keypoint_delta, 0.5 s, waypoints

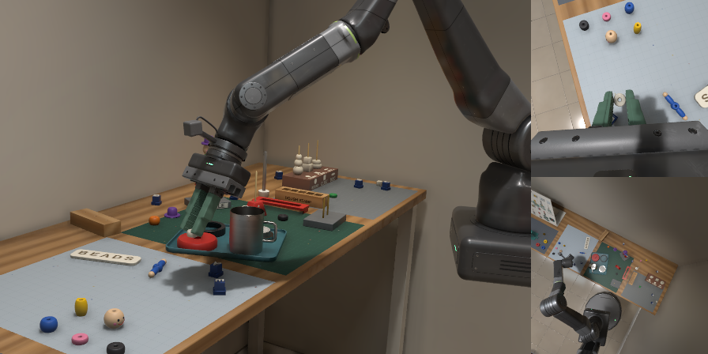R -108 334 1036, -36 86 -37, -72 0 69, 18. Base. Camera 458, 1 23 97, 100 -4 0

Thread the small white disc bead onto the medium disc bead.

R543464605483500513496500513 B500500500
